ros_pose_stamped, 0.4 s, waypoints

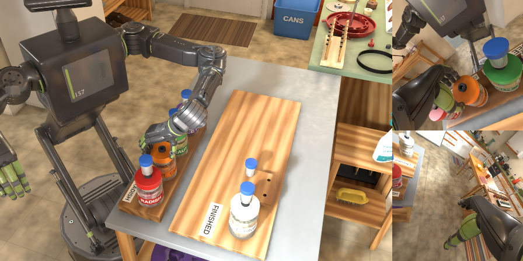R 358 -352 281, 0 0 -100, 100 0 0, 96, tips 15 -12 123, 21 106 124, 4 106 125, -13 107 122, -28 104 102. L 413 42 145, -3 -2 -100, 87 50 -3, 60, tips 7 -9 124, 24 -84 124, 4 -84 125, -12 -78 121, -28 -81 109. Base. Camera 1112 -414 991, -56 48 -68, 65 76 0
right_pose: {position: {x: 0.3584, y: -0.3522, z: 0.2807}, orientation: {x: -0.707, y: -0.707, z: 0.000, w: 0.001}}
right_gripper: {position: 0.0960}
right_thumb: {thumb_x: 0.0149, thumb_y: -0.0120, thumb_z: 0.1231}
right_index: {index_x: 0.0211, index_y: 0.1056, index_z: 0.1242}
right_middle: {middle_x: 0.0039, middle_y: 0.1063, middle_z: 0.1253}
right_ring: {ring_x: -0.0125, ring_y: 0.1067, ring_z: 0.1216}
right_little: {little_x: -0.0281, little_y: 0.1044, little_z: 0.1022}
left_pose: {position: {x: 0.4127, y: 0.0424, z: 0.1449}, orientation: {x: -0.500, y: -0.866, z: 0.014, w: 0.009}}
left_gripper: {position: 0.0601}
left_thumb: {thumb_x: 0.0072, thumb_y: -0.0091, thumb_z: 0.1237}
left_index: {index_x: 0.0239, index_y: -0.0844, index_z: 0.1244}
left_middle: {middle_x: 0.0043, middle_y: -0.0840, middle_z: 0.1253}
left_ring: {ring_x: -0.0121, ring_y: -0.0782, ring_z: 0.1214}
left_little: {little_x: -0.0278, little_y: -0.0805, little_z: 0.1092}
base: {forward: 0.0000, left: 0.0000, turn_left: 0.000}

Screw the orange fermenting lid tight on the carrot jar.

right_pose: {position: {x: 0.3594, y: -0.3522, z: 0.2803}, orientation: {x: -0.707, y: -0.707, z: 0.000, w: 0.001}}
left_pose: {position: {x: 0.4139, y: 0.0431, z: 0.1411}, orientation: {x: -0.503, y: -0.864, z: 0.010, w: 0.004}}
left_gripper: {position: 0.0449}
left_thumb: {thumb_x: 0.0154, thumb_y: -0.0181, thumb_z: 0.1242}
left_index: {index_x: 0.0206, index_y: -0.0786, index_z: 0.1249}
left_middle: {middle_x: 0.0043, middle_y: -0.0825, middle_z: 0.1251}
left_ring: {ring_x: -0.0121, ring_y: -0.0780, ring_z: 0.1214}
left_little: {little_x: -0.0279, little_y: -0.0806, little_z: 0.1092}
base: {forward: 0.0000, left: -0.0002, turn_left: 0.000}
